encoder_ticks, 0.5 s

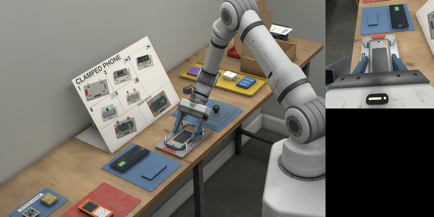R joints 45 52 103 51 58 27, 497 -228 31, 27 66 -70, 92 -38 0, 70. Torso joints 541. Base. Camera 68 1346 1175, 26 -81 -53, -96 -26 -7
2559,2640,3218,2623,2713,2356,70,541,0,0,2048

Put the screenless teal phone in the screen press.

2558,2641,3216,2622,2714,2361,80,541,0,0,2048
